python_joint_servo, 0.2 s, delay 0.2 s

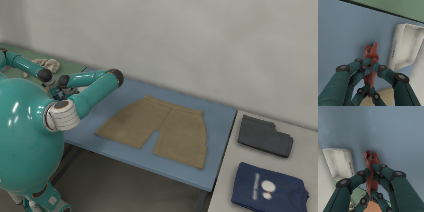R joints 102 27 -94 112 -124 69 105, 416 75 900, 45 17 -88, -86 -17 -48, 0, tips 0 -8 146, 12 8 146, -12 6 148. L joints 68 60 -69 137 -134 88 100, 403 156 898, 47 -1 -88, 87 16 47, 0, tips 0 11 144, 12 -7 145, -12 -3 146. Torso joints 478. Base. Camera -746 -1059 2093, 71 36 -60, 51 -85 9
right.servo_j([1.786, 0.469, -1.643, 1.948, -2.158, 1.210, 1.827])
right.gripper.move(0.000)
right.move_thumb(0.000, -0.008, 0.146)
right.move_index(0.012, 0.008, 0.146)
right.move_middle(-0.012, 0.006, 0.148)
left.servo_j([1.189, 1.050, -1.199, 2.384, -2.345, 1.538, 1.750])
left.gripper.move(0.000)
left.move_thumb(0.000, 0.011, 0.144)
left.move_index(0.012, -0.007, 0.145)
left.move_middle(-0.012, -0.003, 0.146)
torso.move(0.478)
base.move(0.000, 0.000, 0.000)

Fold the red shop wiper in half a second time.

right.servo_j([1.786, 0.468, -1.641, 1.956, -2.159, 1.216, 1.833])
right.move_thumb(0.000, 0.007, 0.138)
right.move_index(0.012, 0.000, 0.142)
right.move_middle(-0.012, -0.007, 0.141)
left.servo_j([1.187, 1.049, -1.200, 2.392, -2.346, 1.546, 1.757])
left.move_thumb(0.000, 0.001, 0.140)
left.move_index(0.012, -0.001, 0.143)
left.move_middle(-0.012, 0.005, 0.142)
